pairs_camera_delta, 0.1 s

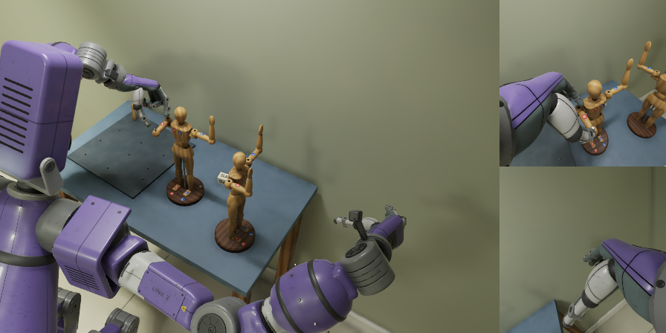R 244 105 948, -25 -17 95, 96 -15 23, 96, tips 15 -12 123, 21 106 124, 4 106 125, -13 107 122. L -251 -134 1207, 28 87 42, -69 48 -54, 31, tips 15 -15 124, 15 -78 126, 6 -43 75, -10 -40 66. Base. Camera 1094, 6 -70 -71

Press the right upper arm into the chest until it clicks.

R: position x=+0 y=+0 z=+0 index index_x=+0 index_y=+0 index_z=+0 ring ring_x=+0 ring_y=+0 ring_z=+0 | L: position x=-1 y=-1 z=+14 rotation rx=-1.3 ry=+2.9 rz=+0.5 grip=+1 thumb thumb_x=+0 thumb_y=+0 thumb_z=+0 index index_x=+0 index_y=+0 index_z=+0 middle middle_x=+0 middle_y=+0 middle_z=+0 ring ring_x=+0 ring_y=+0 ring_z=+0 | base forward=+0 left=+0 turn_left=+0.0
